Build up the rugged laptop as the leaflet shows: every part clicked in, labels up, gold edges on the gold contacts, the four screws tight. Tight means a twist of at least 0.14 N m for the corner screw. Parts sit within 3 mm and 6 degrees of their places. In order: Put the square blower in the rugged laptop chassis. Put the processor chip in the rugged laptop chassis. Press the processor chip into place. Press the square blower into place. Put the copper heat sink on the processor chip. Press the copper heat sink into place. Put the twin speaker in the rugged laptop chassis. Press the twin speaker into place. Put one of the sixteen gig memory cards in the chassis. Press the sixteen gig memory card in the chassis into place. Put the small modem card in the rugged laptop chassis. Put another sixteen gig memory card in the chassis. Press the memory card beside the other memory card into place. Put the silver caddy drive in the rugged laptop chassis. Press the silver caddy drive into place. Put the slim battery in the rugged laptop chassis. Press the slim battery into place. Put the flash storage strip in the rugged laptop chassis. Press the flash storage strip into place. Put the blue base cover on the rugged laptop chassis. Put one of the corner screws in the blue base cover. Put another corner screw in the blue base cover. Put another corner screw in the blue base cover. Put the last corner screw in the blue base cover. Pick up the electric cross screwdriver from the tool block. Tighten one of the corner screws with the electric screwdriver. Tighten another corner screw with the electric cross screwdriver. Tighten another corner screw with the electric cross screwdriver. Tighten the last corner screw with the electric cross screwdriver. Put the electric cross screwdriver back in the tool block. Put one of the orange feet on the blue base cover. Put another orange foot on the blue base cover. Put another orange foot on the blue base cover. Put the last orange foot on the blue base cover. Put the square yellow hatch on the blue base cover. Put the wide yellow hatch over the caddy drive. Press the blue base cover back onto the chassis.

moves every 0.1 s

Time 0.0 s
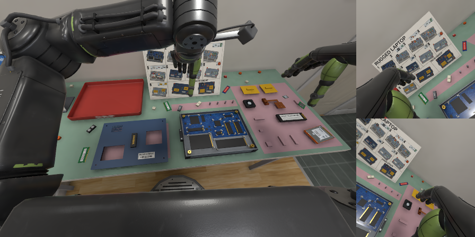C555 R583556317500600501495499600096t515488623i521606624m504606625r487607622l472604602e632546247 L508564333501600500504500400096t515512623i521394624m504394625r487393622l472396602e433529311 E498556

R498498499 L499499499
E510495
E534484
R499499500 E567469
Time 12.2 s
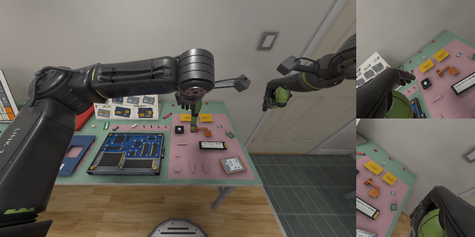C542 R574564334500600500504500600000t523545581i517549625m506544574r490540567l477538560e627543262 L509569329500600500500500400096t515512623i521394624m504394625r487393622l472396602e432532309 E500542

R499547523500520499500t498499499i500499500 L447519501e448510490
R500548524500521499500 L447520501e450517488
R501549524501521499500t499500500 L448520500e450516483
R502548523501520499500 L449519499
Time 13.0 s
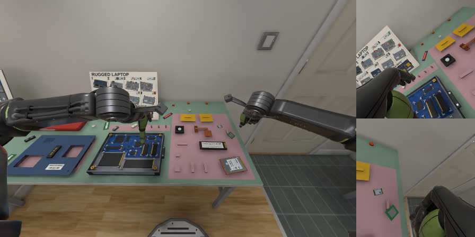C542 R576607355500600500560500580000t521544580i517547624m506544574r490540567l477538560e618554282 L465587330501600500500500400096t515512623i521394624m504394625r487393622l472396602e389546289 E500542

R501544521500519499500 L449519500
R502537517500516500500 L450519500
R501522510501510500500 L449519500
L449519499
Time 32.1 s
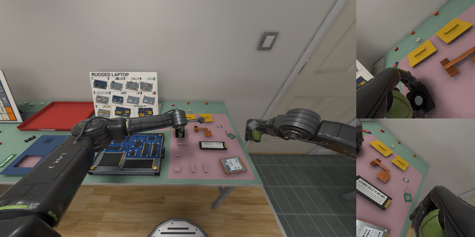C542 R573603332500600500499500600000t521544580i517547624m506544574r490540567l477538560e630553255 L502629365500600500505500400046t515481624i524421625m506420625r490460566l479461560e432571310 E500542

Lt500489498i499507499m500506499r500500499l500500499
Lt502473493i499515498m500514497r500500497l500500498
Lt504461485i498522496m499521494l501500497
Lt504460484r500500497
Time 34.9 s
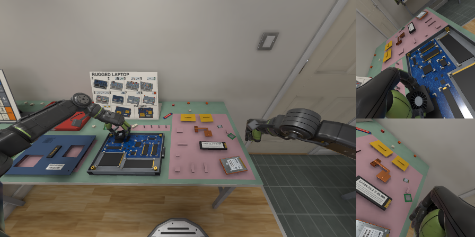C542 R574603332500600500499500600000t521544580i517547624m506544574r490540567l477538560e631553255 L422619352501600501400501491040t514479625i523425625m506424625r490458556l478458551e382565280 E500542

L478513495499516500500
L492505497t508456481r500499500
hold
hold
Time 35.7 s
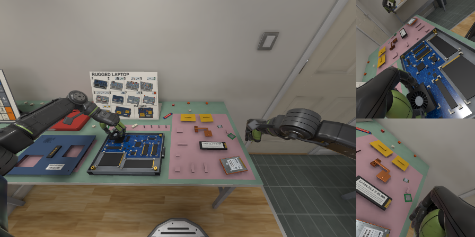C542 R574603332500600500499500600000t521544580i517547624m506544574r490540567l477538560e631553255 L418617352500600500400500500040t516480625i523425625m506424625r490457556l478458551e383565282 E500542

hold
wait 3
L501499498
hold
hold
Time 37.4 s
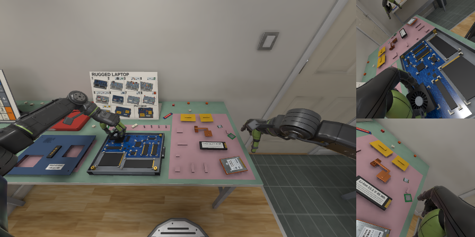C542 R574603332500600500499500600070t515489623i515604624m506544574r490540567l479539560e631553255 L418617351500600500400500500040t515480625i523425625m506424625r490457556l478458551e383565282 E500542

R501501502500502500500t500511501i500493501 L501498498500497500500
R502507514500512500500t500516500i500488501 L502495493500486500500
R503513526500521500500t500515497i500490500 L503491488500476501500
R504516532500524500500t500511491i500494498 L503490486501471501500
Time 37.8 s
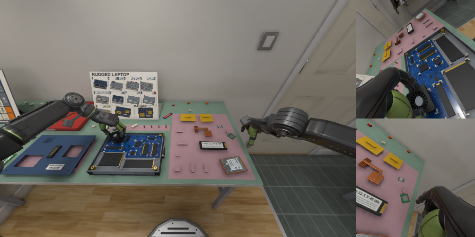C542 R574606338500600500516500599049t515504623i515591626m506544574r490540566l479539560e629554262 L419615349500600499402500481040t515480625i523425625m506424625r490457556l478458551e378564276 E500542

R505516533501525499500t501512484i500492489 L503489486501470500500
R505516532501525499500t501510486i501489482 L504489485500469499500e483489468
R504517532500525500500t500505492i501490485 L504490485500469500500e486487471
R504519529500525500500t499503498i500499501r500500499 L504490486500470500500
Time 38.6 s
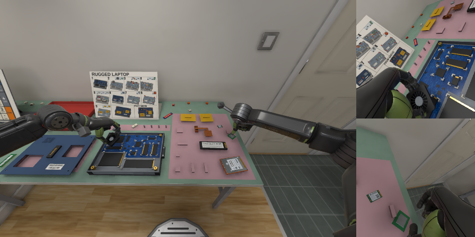C542 R577625361500600500577500564019t516524606i517571607m506544573r490540565l478539558e611563289 L422607337500600500453500411040t515480625i523425625m506424625r490457556l478458551e368556253 E500542

Rt500494501i499505501m500500501r500500501l501500501 L505489486500469500500
L504489486500470500500
Rr500500502l500500502 L503490488501473500500
Rm500500501r500500501l500500501 L503493493501483500500
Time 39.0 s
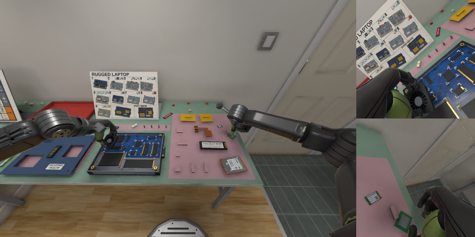C542 R577626362501600500580500560025t516519607i516575608m506544574r490540565l479539559e609563291 L423603332500600501495501400040t512479624i523425625m507423625r490457556l478458551e368556252 E500542

Lt508456481m499520493
hold
hold
R499507499
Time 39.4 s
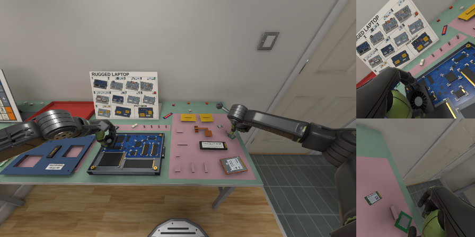C542 R577626362501600500580500561027t516518607i516576608m506544574r490540566l479539559e609563291 L424603331500600501501501400040t513479625i523425625m506424625r490457556l478458551e368556253 E500542

R497516499
R497519499500499500500
R498517499 L500499499
R499514498 Lt508456480m499519494
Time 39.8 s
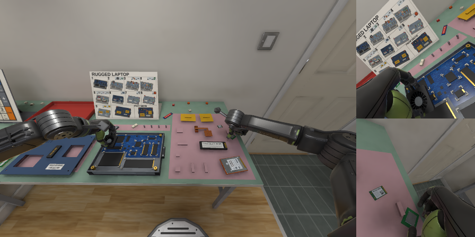C542 R576634362501600500579500561027t516518607i516576608m506544574r490540566l479539559e608567291 L424603331500600500500500400040t513479625i523425625m506424625r490457556l478458551e368556253 E500542

R499511498
R500505499
Ri500501500
Rt499500500
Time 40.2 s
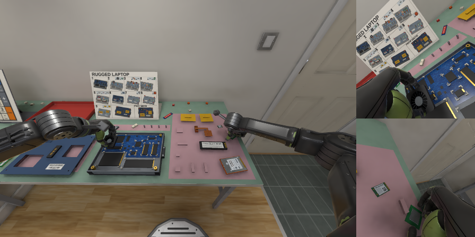C542 R576636362501600500579499561027t516518607i516576607m506544574r490540566l479539559e607568292 L424603331500600500500500400040t514479624i523425625m506424625r490457556l478458551e368556253 E500542

hold
Rt500505500i500496501
Rt501505500
R501501499i501495501
R500502499i501495500
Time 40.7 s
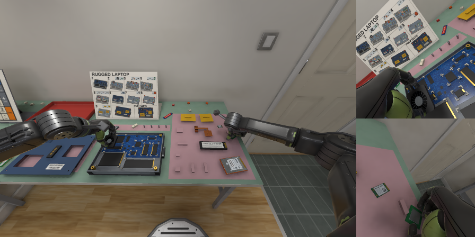C542 R576636362501600500579499561020t517523607i517572608m506544574r490540566l479539559e607568292 L424603331500600500500500400040t514479624i523425625m506424625r490457556l478458551e368556253 E500542

Ri501495500
Ri500495500
Rt500499500i500499500
Rt500502499i500497499m500500498r500500498l500501498
Rt500503499m500500497r500500497l501500497 Lt508456481
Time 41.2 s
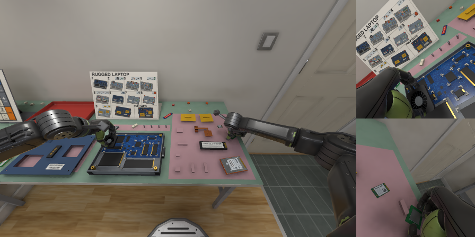C542 R576636362501600500579499561020t517523606i517570607m506544573r490540565l479539558e607568292 L424603331500600500500500400040t514479624i523425625m506424625r490457556l478458551e368556253 E500542

Rt500504499i500496499m500500497l501500497
Rm500500497r500500497l501500498
Ri501495499m500500497r500500497l500500498
Rm500500497l500500498
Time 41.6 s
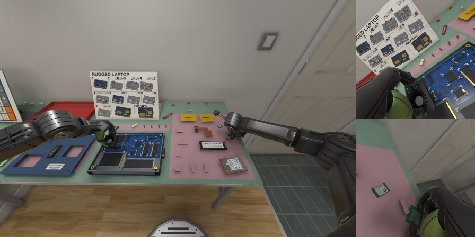C542 R576636362501600500579499561019t517523606i517571607m506544569r490540561l479539555e607568292 L424603331500600500500500400040t517479625i523425625m506424625r490457556l478458551e368556253 E500542

R500499499500500500500m500500497r500500497l500501498
R500500499
Rm500500497r500501498l500501498
R500500498500500501500
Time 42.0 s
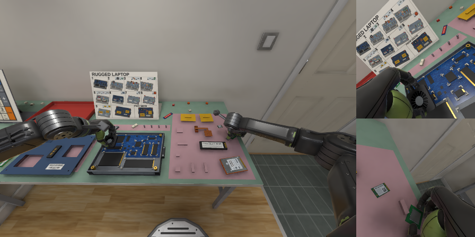C542 R576636362501600500579499561019t517523606i517570607m506544565r490541559l479540553e607568292 L424603331500600500500500400040t517479625i523425625m506424625r490457556l478458551e368556253 E500542

hold
R500498499m500501499r500501499l500501500 Lt505456481
R500495499
R501489499
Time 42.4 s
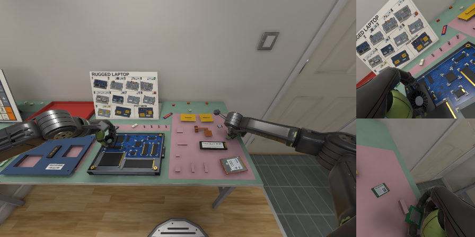C542 R576635362500600500579500561020t517523607i517570608m506545564r490542558l478541552e607568291 L424603331500600500500500400040t516479625i523425625m506424625r490457556l478458551e368556253 E500542

R501482499
R501469499
R500461499
R500472499 Lt504456481i499521495
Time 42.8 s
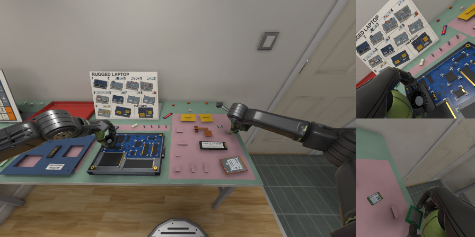C542 R576622362500600501579499561020t517523607i517570608m506545564r490542558l478541552e609563291 L424603331500600500500500400040t516479625i523425625m506424625r490457556l478458551e368556253 E500542

R500489499
hold
hold
hold
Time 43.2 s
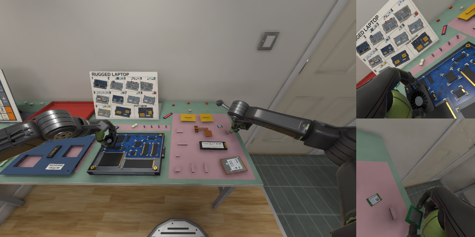C542 R576622362500600500579500561020t517523607i517570608m506545564r490542558l478541552e609562291 L424603331500600500500500400040t514479625i525425625m506424625r490457556l478458551e368556253 E500542

B500506500
B500517500
L498500499 B500529499
B500539499
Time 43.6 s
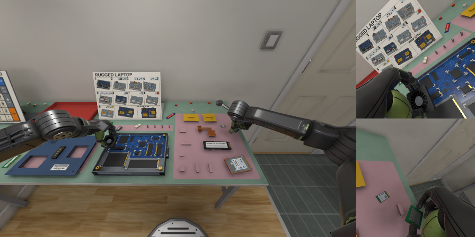C542 R575622362500600500579500561020t517523607i517570608m506545564r490542558l478541552e610562291 L423603331500600500500500400040t514479625i525425625m506424625r490457556l478458551e368556252 E500542

B500547499
Lt507456481 B499554499
B499558499
R501499499 B500559499
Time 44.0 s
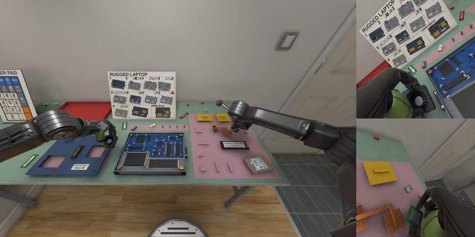C542 R576622362500600500579500561020t517523607i517570608m506545564r490542558l478541552e613562291 L424603331500600500500500400040t515479625i525425625m506424625r490457556l478458551e371556253 E500542

B500558499
B500554499
B500549499
B500541499
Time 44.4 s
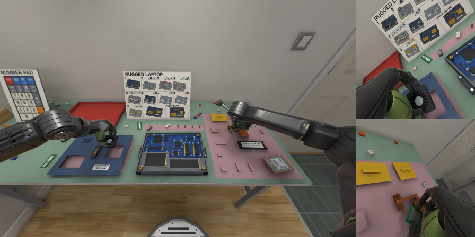C542 R577621362501600500579499561020t517523607i517570608m506545564r490542558l478541552e613562291 L424603331501600500500500400040t515479625i525425625m506424625r490457556l478458551e371556253 E500542

B499530500
B499519500
B500508500
hold
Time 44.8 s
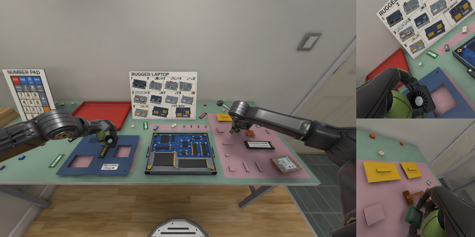C542 R577621362500600500579499561020t517523607i517570608m506545564r490542558l478541552e611562291 L425603331500600501500501400040t515479625i525425625m506424625r490457556l478458551e369556254 E500542

hold
Lt508455480
hold
hold
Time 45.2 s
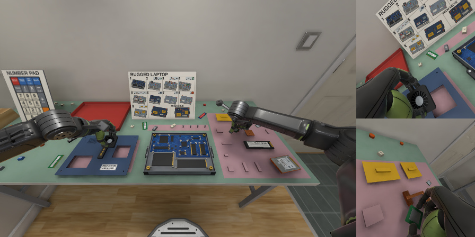C542 R576622362500600500579500561020t517523607i517570608m506545564r490542558l478541552e609562291 L424603331500600500500500400040t516479625i525425625m506424625r490457556l478458551e368556253 E500542

hold
hold
hold
R481499494500493500500
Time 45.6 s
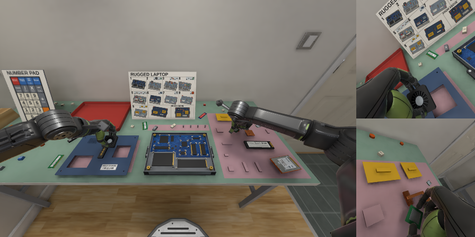C542 R576622362500600500579500562020t517523607i517570608m506545564r490542558l478541552e609562291 L424603331500600500500500400040t516479625i525425625m506424625r490457556l478458551e368556253 E500542

R460499489500485500500
R451499488500482500500
R452500488500482500500
R453500488500482500500
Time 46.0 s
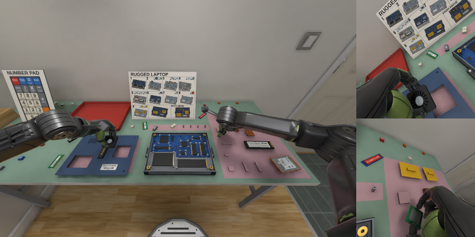C542 R555622356501600500559499580020t517523607i517570608m506545564r490542558l478541552e606562294 L424603331500600500500500400040t516479625i525425625m506424625r490457556l478458551e368556253 E500542

R453500488500483500500
R453499488500483500500
R453499487500482501500
R453499488500482501500
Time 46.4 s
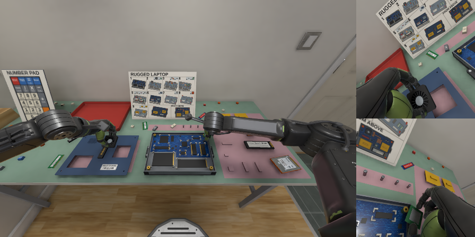C542 R534622351500600501537499593020t517523607i517570608m506545564r490542558l478541552e598563300 L424603331500600500500500400040t516479625i525425625m506424625r490457556l478458551e368556253 E500542

R453500488500482500500
R454500488500482500500 Lt505455480
R455500488499483500500
R460506489499484501500
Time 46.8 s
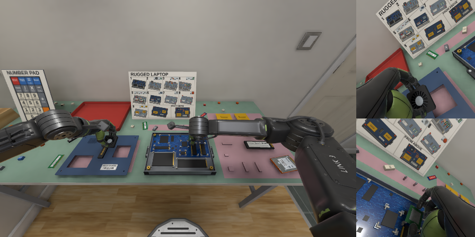C542 R514622346501600500511500599020t517523607i517570608m506545564r490542558l478541552e588564305 L424603331500600500500500400040t516479625i525425625m506424625r490457556l478458551e368556253 E500542

R468512491500485501500
R482510495500491501500
hold
R500499499
hold
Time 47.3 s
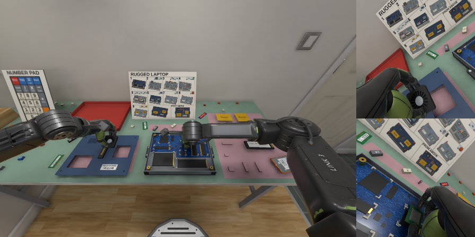C542 R507626344500600500500500600020t517523607i517570608m506545564r490542558l478541552e583566307 L424603331500600500500500400040t516479625i525425625m506424625r490457556l478458551e368556253 E500542

hold
R500501498
R499504497500499500500
R499506497
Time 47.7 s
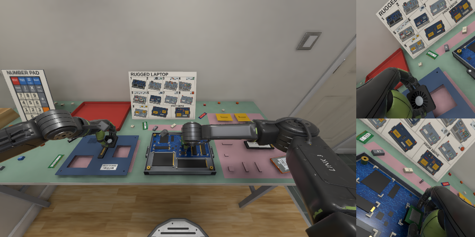C542 R507627343500600499499501600020t517523607i517570608m506545564r490542558l478541552e583567307 L424603331500600500500500400040t516479625i525425625m506424625r490457556l478458551e368556253 E500542

R500506498
hold
hold
hold
R501500499
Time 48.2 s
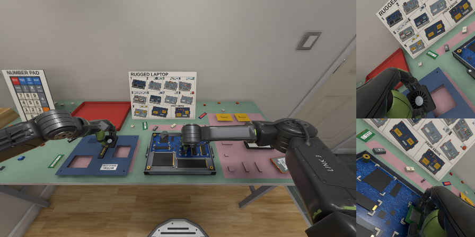C542 R506629343500600500499500600020t517523607i517570608m506545564r490542558l478541552e583568307 L424603331500600500500500400040t516479625i525425625m506424625r490457556l478458551e368556253 E500542

R500502499
R500503499500501500500
R501503499
R501503499
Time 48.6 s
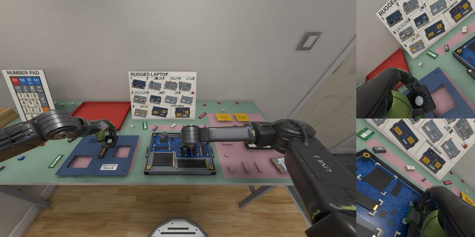C542 R506630343500600500500500600020t517523607i517570608m506545564r490542558l478541552e582568307 L424603331500600500500500400040t516479625i525425625m506424625r490457556l478458551e368556253 E500542

R501503499
R501504499
hold
hold
R501500499t500502500i500498500
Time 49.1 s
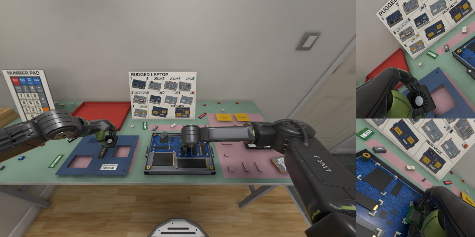C542 R506630343500600499500501600020t517523606i517570607m506545564r490542558l478541552e582569307 L424603331500600500500500400040t516479625i525425625m506424625r490457556l478458551e368556253 E500542

R501501499t501500500i500500501
R501501499t500498500i500502500
R501499498t499495500i500505499
R501495498 Li496521494m499518495
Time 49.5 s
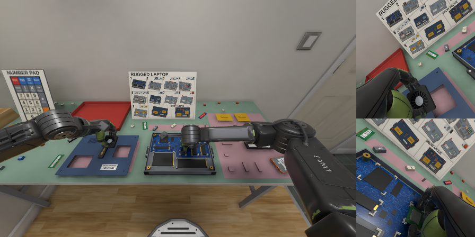C542 R506630343500600499500501600024t516520606i517573607m506545564r490542558l478541552e582568307 L424603331500600500500500400040t516479625i525425625m506424625r490457556l478458551e368556253 E500542

R501490498t499496500
R501483496t500498500i499502500m500499503r500500502l500500502
R500479493m500499505r500498503l501498503
R500485495m500500506r500499506l500499502
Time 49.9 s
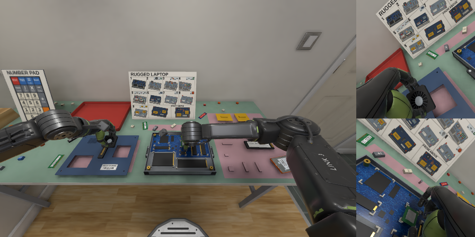C542 R506623341500600500500500600028t516517606i516576607m506544568r490540560l479540555e583565307 L424603331500600500500500400040t516479625i522425625m506424625r490457556l478458551e368556253 E500542

Rm500500506l501498503
Rm500500505r500500504l501498503
hold
R501499499i500500501r500500502l500500501
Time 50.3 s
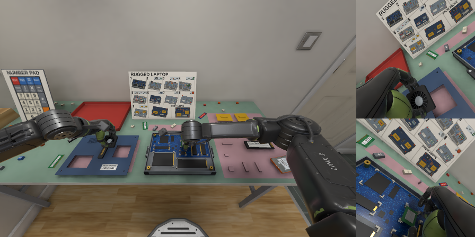C542 R506623341500600499500501600028t516517607i516576607m506544573r490540565l479538558e583565307 L424603331500600500500500400040t516479625i522425625m506424625r490457556l478458551e368556253 E500542

Rt514508502i500508504m500500507r500500502
Rt538525502i501530508m498510532r499500516l500499505
Rt549545491i503553498m497553551r496525548l497507529
Rt538559476i507553486m498597528r492576547l488541545
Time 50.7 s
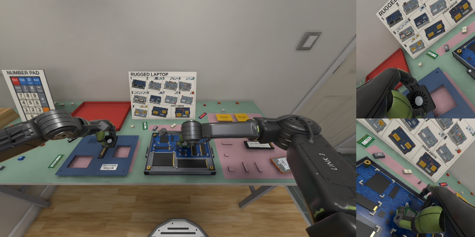C542 R506623341500600499500501600032t562549606i518619613m503573622r488549603l481541578e583565307 L424603331500600500500500400040t516479625i522425625m506424625r490457556l478458551e368556253 E500542

Rt508560467i508532485m500596493r493597517l476575526
Rt489543474i508515489r496574487l482572500
Rt488523484i504503498m501511492r500532482l495539487
Rt494506497i498489510m500492506r500510491l501513490
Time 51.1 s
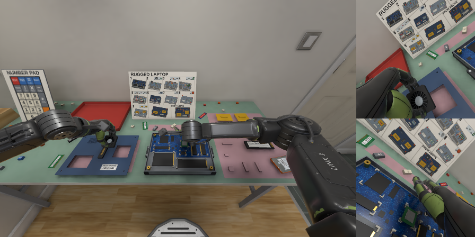C542 R506623341500600500500500600028t561601574i526641600m504647607r483640603l458616592e583565307 L424603331500600500500500400040t516479625i522425625m506424625r490457556l478458551e368556253 E500542

Rt497487509i491460526m499455520r501483511l502498501
Rt489471515i491430527m500413501r504429514l507462513
Rt476459509i496424514m502411464r507404480l515428496
Rt468457496i500445501m503446452r506427453l516432467 Lt505456480i499521495
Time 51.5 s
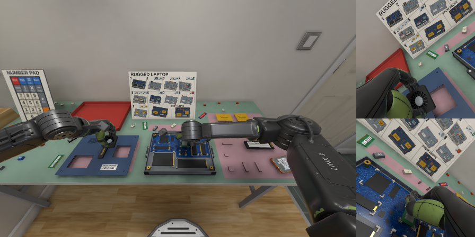C542 R506623341500600499500501600000t541568588i517565628m505550596r488552601l473559597e583565307 L424603331500600500500500400040t516479625i522425625m506424625r490457556l478458551e368556253 E500542

Rt476470493i501474496m502484466r503472453l504463458
Ri500496499l504492473
Rt494495498i500498500m500499496r500500493l503500492
Rt497498499i500497499l502500497
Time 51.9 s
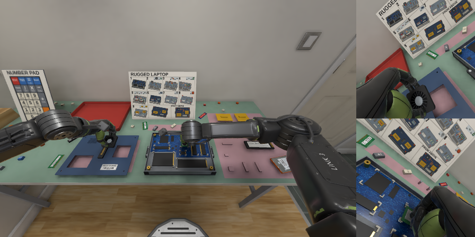C542 R506623341500600500500500600000t523546581i517551625m506544575r490540567l477539561e583565307 L424603331500600500500500400040t515479624i523425625m506424625r490457556l478458551e368556253 E500542

R501504499501500500500t498498499i500496499
R501510499r500500499
R501513499
R501513499
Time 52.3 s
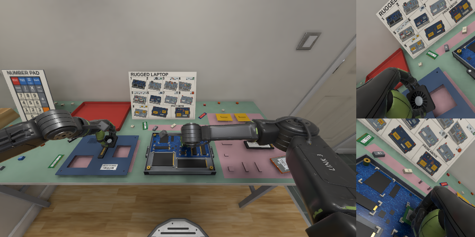C542 R506625342500600501500499600000t521544581i518545624m506544575r490540566l478539559e583566307 L424603331500600501500501400040t515479624i523425625m506424625r490457556l478458551e368556253 E500542

R501516498
R501517497
R501518496t500501500i499503501
R501518495
R501518495i499505502
hold
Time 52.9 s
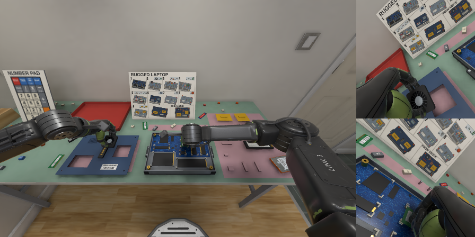C542 R506626344499600503501497600000t521543581i518542622m506544575r490540566l478539559e583567308 L424603331500600501500501400040t515479624i523425625m506424625r490457556l478458551e368556254 E500542

Ri499506502
Ri499508503
R501516494 L503500502500502500500
R501507495i498509503 L517503507498512500500
R502496495i498511503 L532507513496523501500
